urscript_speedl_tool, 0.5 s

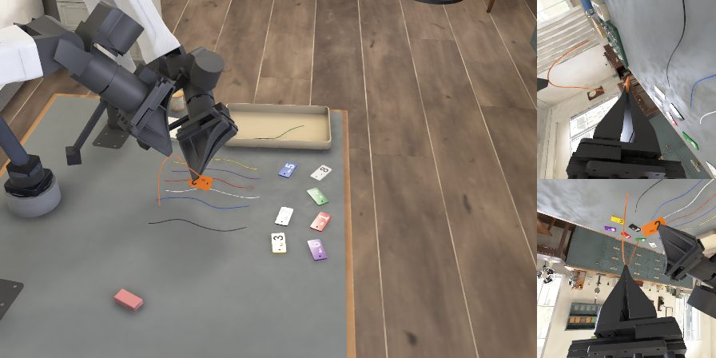R -161 578 771, 69 71 13, -45 27 85, 0. L -127 693 852, 24 31 -92, 47 79 39, 2. Camera 795, 1 64 77, 100 -1 0

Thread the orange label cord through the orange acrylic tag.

speedl(in_tool([0.000, 0.000, 0.000, 0.00, 0.00, 0.00]), a=5) # right
rq_move(255) # right
speedl(in_tool([-0.014, -0.038, 0.012, -0.01, 0.01, 0.00]), a=5) # left
rq_move(255) # left
